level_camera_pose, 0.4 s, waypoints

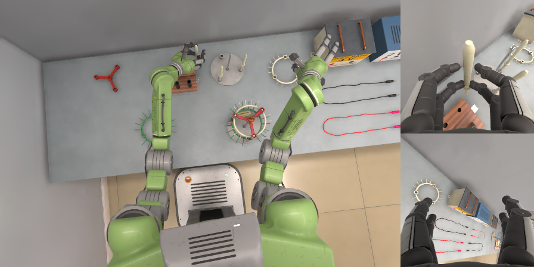R 376 948 371, 34 62 71, 53 -75 40, 126, tips 18 -74 147, 18 74 147, -18 74 147, -18 -74 147. L -33 1150 469, 52 56 65, 78 0 -62, 25, tips 18 20 147, 18 -21 147, -18 -11 144, -18 11 144. Base. Camera 1345, -2 99 11, 100 2 0
R594737343534562571553425540126t500500500i500500500m500500500r500500500 L492787367552556565578500438025t500500500i500500500m500500500r500500500 B500500500

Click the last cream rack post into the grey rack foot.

L512793377558556560572501430025m500517491r500484492
